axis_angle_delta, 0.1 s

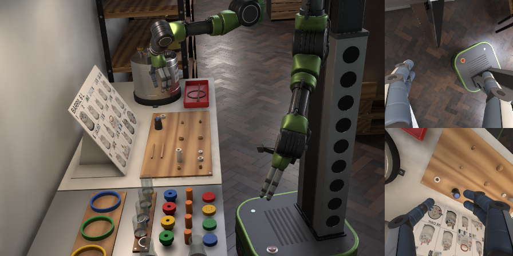R 526 -187 172, -3 6 -100, -40 91 7, 55, tips 0 -37 145, 12 35 147, -12 36 146. L 240 340 12, 21 -27 -94, -52 -84 12, 126, tips 0 75 145, 12 -74 147, -12 -74 147. Base. Camera 670 1498 868, -14 -87 -47, -98 19 -6

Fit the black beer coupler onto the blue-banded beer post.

right position: 2.0 3.8 -5.2; rotation: 0.04 -0.10 0.99 3.8; gripper: 5.6; thumb: 0.0 0.0 0.0; index: 0.0 0.0 0.0; middle: 0.0 0.0 0.0
left position: 0.0 0.0 0.0; rotation: -0.44 0.90 0.02 0.1
base: 0.0 0.0 0.0
